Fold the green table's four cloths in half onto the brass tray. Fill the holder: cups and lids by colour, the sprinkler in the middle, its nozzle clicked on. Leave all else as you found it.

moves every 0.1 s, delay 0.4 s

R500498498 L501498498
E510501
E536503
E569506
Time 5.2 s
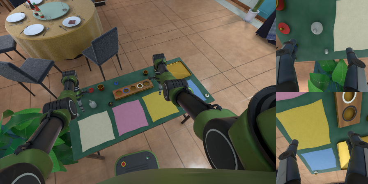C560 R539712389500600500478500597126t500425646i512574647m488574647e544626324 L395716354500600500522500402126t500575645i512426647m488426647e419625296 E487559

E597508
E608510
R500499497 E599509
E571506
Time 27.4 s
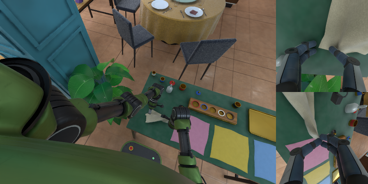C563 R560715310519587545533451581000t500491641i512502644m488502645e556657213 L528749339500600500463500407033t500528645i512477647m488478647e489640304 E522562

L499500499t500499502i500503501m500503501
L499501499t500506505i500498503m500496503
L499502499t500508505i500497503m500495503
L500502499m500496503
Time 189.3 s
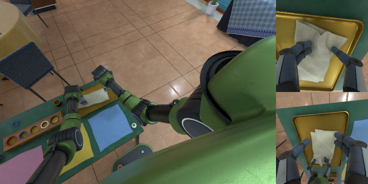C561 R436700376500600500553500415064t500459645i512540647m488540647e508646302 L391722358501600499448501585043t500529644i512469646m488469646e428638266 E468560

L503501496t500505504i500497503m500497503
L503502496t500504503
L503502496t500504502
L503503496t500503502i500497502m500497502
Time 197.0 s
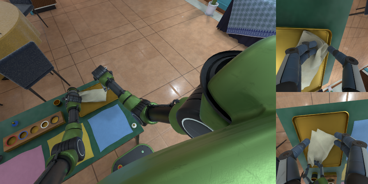C561 R436700376500600500553500415064t500459645i512540647m488540647e508646301 L379720366478591535452458577028t500523646i512478646m488478647e430644258 E468560

L505483496492500495500
L507485494492500494500
L508486492492500495500
L509488490493500495500
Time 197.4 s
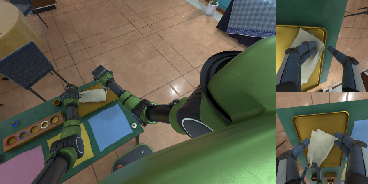C561 R436700376500600500553500415064t500459645i512540647m488540647e508646301 L379715367480593531451463579028t500523646i512478647m488478647e429642259 E468560

L510490489493500496500
L510491488494500496500
L509492488494500497500
L508494489495500497500
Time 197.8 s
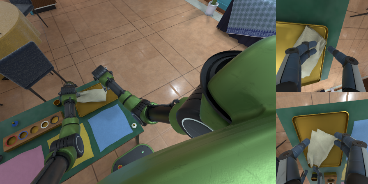C561 R436700376500600500553500415064t500459645i512540647m488540647e508646301 L381710366486596522449474582028t500523646i512478647m488478647e429642260 E468560

L507495491496500498500
L505497494
L503498496499500499500
hold
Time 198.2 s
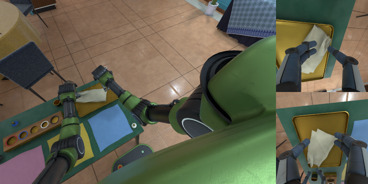C561 R436700376500600500553500415064t500459645i512540647m488540647e508646301 L384707362491598515448482584028t500523646i512478647m488478647e430643259 E468560

hold
hold
R499500495499500500500t500504500i500496500m500496500 L499499500t500496500i500504500m500504500
R497501490499500499500t500512500i500488500m500488500 L497499500501500500500t500495500i500505500m500505500
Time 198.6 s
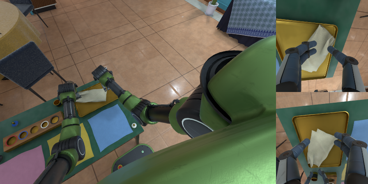C561 R436700376500600500553500415064t500459645i512540647m488540647e508646301 L386706360492599512448486584028t500523646i512478647m488478647e430644258 E468560

R495502483498500499500t500512500i500488500m500488500 L495499500502500500500t500495500i500505500m500505500
R493503479497500498500t500512500i500488500m500488500 L493500500503499499500t500497499i500502499m500502499
R492504476496500498500t500503499i500498499m500497499 L493501500503499499500t500492497i500506498m500506498
R491505475496501498500t500511497i500492498m500491498 L492502500503499499500t500499500i500501500m500501500
R491507476496501498500t500502500i500498500m500498500 L493502501503499499500t500501501
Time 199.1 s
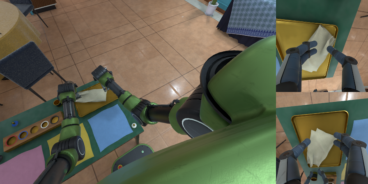C561 R435701375500600500553500415057t500462646i512536647m488537647e508646301 L385706360493599512448486584023t500520646i512480647m488481647e430643258 E468560

R491509476496500497500t500509498i500492499m500492499 L493504500504499499500m500498501
R492511478495500497500t500500502i500499501m500499501 L493505500504499499500
R492513479495500497500t500504499i500497499m500496499 L493507500504499499500
R493516481495500497500t500511497i500491498m500491498 L494508500505499499500
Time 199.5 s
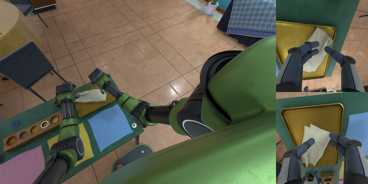C561 R433702368503600496552495415036t500473645i512527646m488526646e507647299 L383707360494599515447484583012t500514644i512485645m488485645e429643258 E468560

R494519483494500497500t500498501i500500501m500501501 L495510500505499499500
R496521487494500497500m500503501 L496513499505499499500
R498523491494500497500 L498515499505499498500
R499522495 L499518499
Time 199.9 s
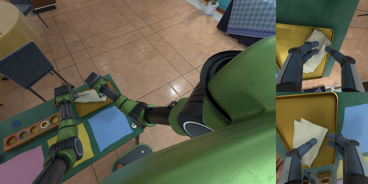C561 R430706360506599491552489415026t500478645i512522646m488521646e505646298 L380709361495598519446481582016t500517645i512484646m488484646e428643257 E468560

R500521497 L500518499
R500516499 L501515500
R501511499500500500500 L501511499
hold
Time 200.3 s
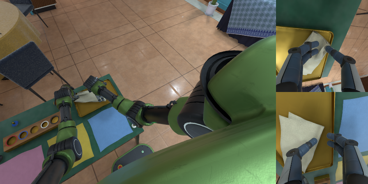C561 R428713355510598484551481416026t500478645i512521647m488521646e502644299 L379713361496597524444478580016t500517645i512484646m488484646e427643257 E468560

hold
R501500499
hold
hold
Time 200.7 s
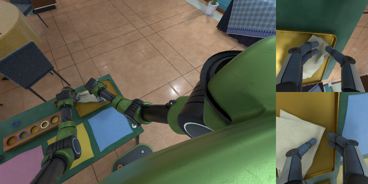C561 R428719355511598482551479417028t500477646i512522647m488522646e500643300 L379719361497597526444477580016t500517645i512484646m488484646e426642258 E468560

hold
hold
R501499500
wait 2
R501500499
L501500499
R501501499 L501501500
R501502499 L501501500
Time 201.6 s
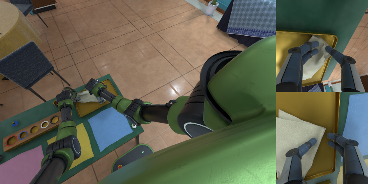C561 R428720355511598482551479417028t500477646i512522647m488522646e500642300 L379719361497597526444477580016t500517645i512484646m488484646e426642258 E468560

L501501500
R501501499 L501501500
R501501499 L501501500
L501501500
R501501499
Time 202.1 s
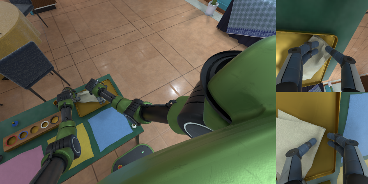C561 R428721355511598482551479417028t500477646i512522647m488522646e500642300 L379720361497597526444477580016t500517645i512484646m488484646e426642258 E468560

hold
L500500499
hold
hold
R502501499 L501500499i500499501
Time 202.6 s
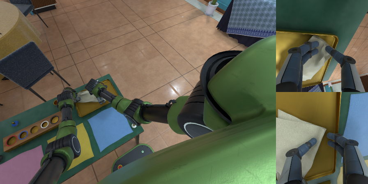C561 R428721355511598483551480417027t500477645i512522647m488522646e499642301 L379721361497597526444477580016t500517645i512484646m488484646e425642259 E468560

R503501499t500498500 L503500498
R505501500 L505501495
R507501501 L507501493
R509500502t500498501 L509501491i500497501
R511501503 L512502489
R512501504 L513503488
R512501504 L514503486i500496501
R512501504 L515503486i500495502
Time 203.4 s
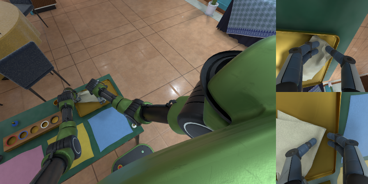C561 R429721355511598482551480417028t500477645i512522647m488522646e500643301 L380721361497597526444477579016t500517646i512485646m488484646e426643258 E468560

R512501504 L516504486500500500500i500494502
R512501504 L516504486i500493502
R511501504 L517505486i500492503
R511501504 L517505486i500491503
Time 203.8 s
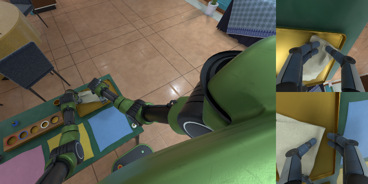C561 R432721357510598482551480417028t500477645i512522647m488522646e502644300 L383721357497596526444477579015t500517646i512486646m488484646e429646253 E468560

R510501504 L517505485i500490504
R510501504 L517505485i500489504
R509501504 L516506486i500488505
R509501503 L515506487i500487505m500499501
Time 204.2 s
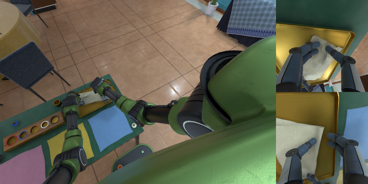C561 R435721358510598483551480417028t500477645i512522647m488522646e504645300 L388721353496596526444476579014t500517646i512488645m488484646e433649248 E468560

R508501502 L514506488i500486505
R507501502 L512505490i500484505m500498501
L510505491i500483505
R504501501 L507506493i500483505
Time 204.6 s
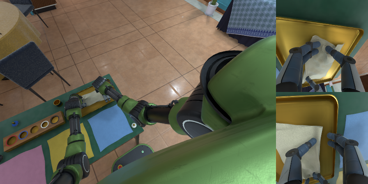C561 R437721360510598482551480417028t500477645i512522647m488522646e506646300 L392721350496596526444476579014t500517646i512488645m488484646e436652242 E468560

L505506495i500482505
Li500482505m500497501
Li500481505
Li500480505
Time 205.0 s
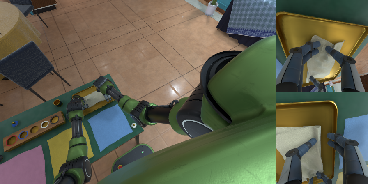C561 R439721361510598482551480417028t500477645i512522647m488522646e507646300 L397721347496596526444476579014t500517646i512487645m488484647e438653239 E468560

hold
L502506497i500480505m500498500
L501503497499498499500i500480505
L501500497497497499500i500480505
L501495498496495499500i500480505
Rt500498501 L502491498494494499500m500501500
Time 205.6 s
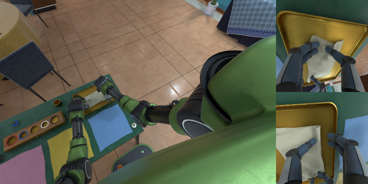C561 R440721361510598482551480417028t500477645i512522647m488522646e507646301 L397721347496596526444476579016t500517646i512486645m488483647e438653238 E468560

L501488499494493499500i500487503
L501486499495493500500i500494502m500502500
L501487500496494500500i500507499
L501491500i500515497
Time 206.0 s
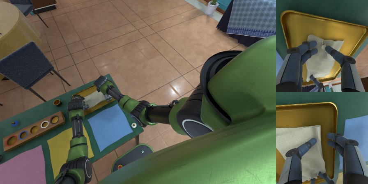C561 R440721361511598482551480417028t500477645i512522647m488522646e507646300 L398720346496597523441479578021t500517646i512476649m488482647e438653239 E468560

L500495500498498500500i500515496
L500497500i500510497
hold
hold
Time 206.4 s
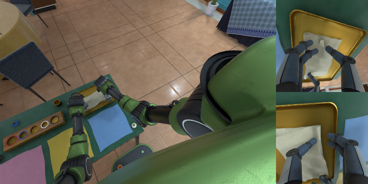C561 R440721361511598482551480417027t500477646i512522647m488522646e507646300 L398716345495598517435484575023t500517646i512470650m488483647e438653241 E468560

L503499499499499500500t500496500i500505500m500505500
Rt500497500 L506499499498497499500t500495500i500506500m500506500
L510500500497495499500t500495500i500506500m500506500
L512500500496493499500t500495500i500506500m500506500
Rt500497501 L514501500494491499500t500495500i500506500m500506500
